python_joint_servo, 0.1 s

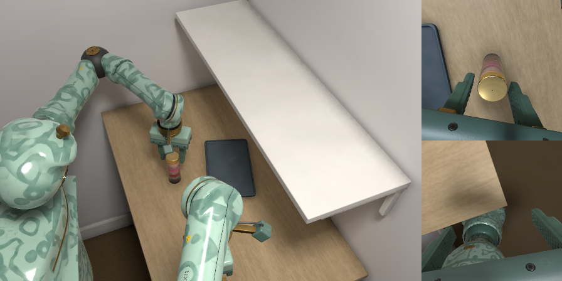R joints 144 42 -95 106 -101 128 -159, 432 -182 323, 0 0 -100, 0 -100 0, 110. L joints 116 65 -99 125 130 -109 -22, 432 281 112, 0 1 -100, -90 44 0, 50. Torso joints 217. Base. Camera 348 -500 1033, 17 65 -74, 97 -24 1
right.servo_j([2.508, 0.728, -1.659, 1.848, -1.762, 2.238, -2.778])
right.gripper.move(0.110)
left.servo_j([2.025, 1.135, -1.727, 2.183, 2.268, -1.894, -0.383])
left.gripper.move(0.050)
torso.move(0.217)
base.move(0.000, 0.000, 0.000)

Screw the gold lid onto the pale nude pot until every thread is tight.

left.servo_j([2.078, 1.128, -1.789, 2.180, 2.271, -1.862, 0.086])
